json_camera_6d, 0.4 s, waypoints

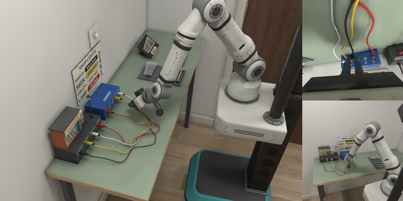R -89 15 1397, -59 25 77, -59 51 -62, 10. Camera 971, 1 -77 -64
{"arm": {"position": [-0.089, 0.015, 1.397], "rotation": [0.549, 0.822, 0.150, -0.593, 0.510, -0.624], "gripper": 0.010}}

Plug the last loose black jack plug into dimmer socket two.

{"arm": {"position": [-0.137, 0.030, 1.401], "rotation": [0.636, 0.718, 0.284, -0.346, 0.593, -0.727], "gripper": 0.000}}
